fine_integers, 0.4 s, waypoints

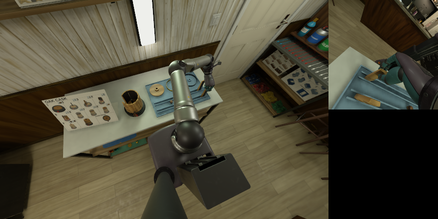R 407 -415 149, 0 0 -100, -100 1 0, 7, tips 15 35 125, 24 56 126, 6 58 125, -9 41 58, -21 41 53. Base. Camera 1 130 919, 41 -15 -90, -35 -94 0
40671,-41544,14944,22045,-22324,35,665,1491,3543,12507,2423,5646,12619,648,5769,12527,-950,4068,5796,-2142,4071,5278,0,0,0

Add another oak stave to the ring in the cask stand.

40425,-41513,19861,22563,-21808,20,0,1607,4660,12193,2328,5008,12414,615,5337,12331,-1051,4153,5725,-2140,4154,5101,0,-2,0
